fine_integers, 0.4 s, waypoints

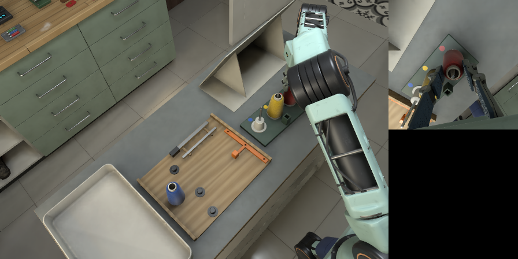R 495 -381 115, 0 -1 -100, -58 -81 1, 42. Base. Camera 176 304 968, 44 -31 -84, -69 -71 -9
49522,-38102,11533,29850,-9552,86,4162,0,0,0

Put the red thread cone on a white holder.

49508,-38088,11340,29841,-9548,112,5882,-10,-2,0
